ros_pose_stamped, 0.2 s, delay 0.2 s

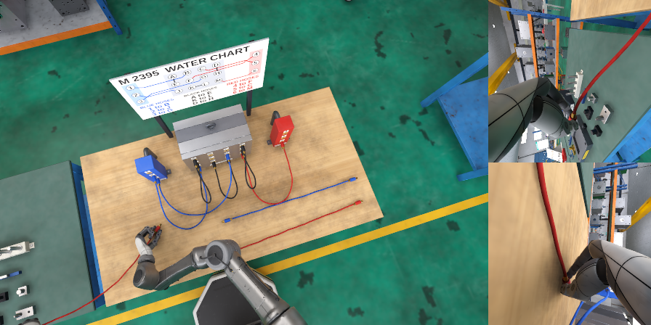R 591 205 14, 50 -58 -64, 76 65 0, 4, tips 16 36 135, 16 66 137, 7 47 80, -11 43 71. L 367 694 184, 2 77 -64, -100 3 0, 2, tips 17 -38 134, 17 -64 136, 7 -49 68, -11 -47 60. Base. Camera 459 -161 1350, 23 -8 -97, -30 -95 1
right_pose: {position: {x: 0.5910, y: 0.2049, z: 0.0135}, orientation: {x: 0.379, y: 0.823, z: -0.177, w: 0.384}}
right_gripper: {position: 0.0041}
right_thumb: {thumb_x: 0.0161, thumb_y: 0.0364, thumb_z: 0.1351}
right_index: {index_x: 0.0163, index_y: 0.0662, index_z: 0.1373}
right_middle: {middle_x: 0.0066, middle_y: 0.0471, middle_z: 0.0804}
right_ring: {ring_x: -0.0109, ring_y: 0.0434, ring_z: 0.0711}
left_pose: {position: {x: 0.3668, y: 0.6938, z: 0.1842}, orientation: {x: -0.630, y: 0.652, z: 0.295, w: 0.303}}
left_gripper: {position: 0.0020}
left_thumb: {thumb_x: 0.0165, thumb_y: -0.0384, thumb_z: 0.1343}
left_index: {index_x: 0.0168, index_y: -0.0642, index_z: 0.1359}
left_middle: {middle_x: 0.0073, middle_y: -0.0492, middle_z: 0.0676}
left_ring: {ring_x: -0.0108, ring_y: -0.0472, ring_z: 0.0599}
base: {forward: 0.0000, left: 0.0000, turn_left: 0.000}

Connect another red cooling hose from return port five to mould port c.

right_pose: {position: {x: 0.5911, y: 0.2046, z: 0.0151}, orientation: {x: 0.381, y: 0.823, z: -0.180, w: 0.381}}
right_gripper: {position: 0.0000}
right_thumb: {thumb_x: 0.0218, thumb_y: 0.0779, thumb_z: 0.1136}
right_index: {index_x: 0.0259, index_y: 0.0220, index_z: 0.1119}
right_middle: {middle_x: 0.0066, middle_y: 0.0472, middle_z: 0.0764}
right_ring: {ring_x: -0.0109, ring_y: 0.0434, ring_z: 0.0686}
left_pose: {position: {x: 0.3674, y: 0.6939, z: 0.1841}, orientation: {x: -0.630, y: 0.652, z: 0.295, w: 0.303}}
left_gripper: {position: 0.0000}
left_thumb: {thumb_x: 0.0260, thumb_y: -0.0604, thumb_z: 0.1263}
left_index: {index_x: 0.0207, index_y: -0.0421, index_z: 0.1270}
left_middle: {middle_x: 0.0073, middle_y: -0.0493, middle_z: 0.0677}
left_ring: {ring_x: -0.0108, ring_y: -0.0473, ring_z: 0.0599}
base: {forward: 0.0000, left: 0.0001, turn_left: 0.000}
